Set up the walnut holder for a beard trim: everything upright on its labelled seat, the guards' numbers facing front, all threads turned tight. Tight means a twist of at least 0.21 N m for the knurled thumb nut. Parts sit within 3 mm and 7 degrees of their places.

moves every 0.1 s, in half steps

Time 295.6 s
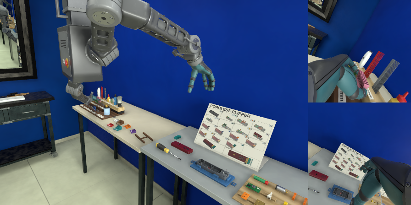C517 R553547467500600501583500556096t515488623i521606624m504606625r487607622e464472401 L356640725562538569570514430027t515482624i515424625m506455563r490458556e351584597

L502510500
L502508502
L503504505
L503502505t500487498r500499500
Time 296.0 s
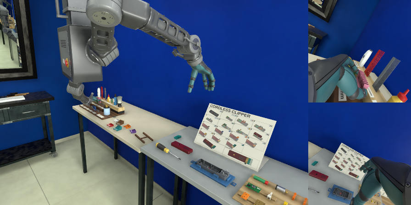C517 R553547467500600501583500556096t515488623i521606624m504606625r487607622e464472401 L356642725562538569570514430027t515482624i515424625m506455563r490458556e353583599

L499502506
L495504507
L493506506497502497500
L495508503492502494500
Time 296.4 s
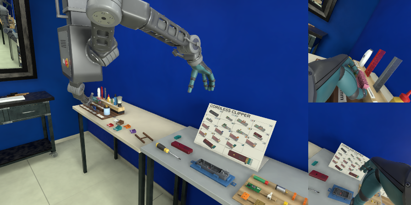C517 R553546467500600501583500556096t515488623i521606624m504606625r487607622e464472401 L356643726562537569570513429027t514482624i515424625m506455563r490457556e352583601

L494510501490502492500
L494510501490502490500
L494510501490502490500
L496512501490500494500
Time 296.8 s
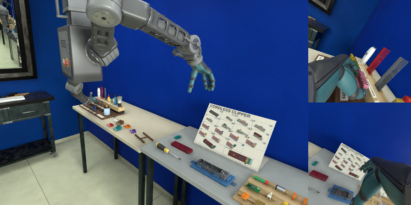C517 R553547467500600501583500556096t515488623i521606624m504606625r487607622e464472401 L355645727566538565569503428027t514482624i515424625m506455563r490457556e348580603

L498512500495500497500
L498512500
L498512500
L500510500
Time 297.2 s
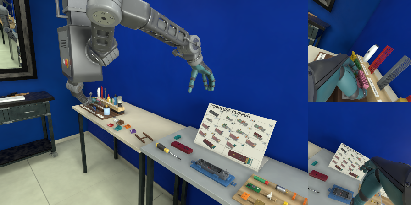C517 R553546467500600501583500556096t515488623i521606624m504606625r487607622e464472401 L355647727567538564569501428027t515482624i515424625m506455563r490457556e349579606

L500508498
hold
L500500498
hold
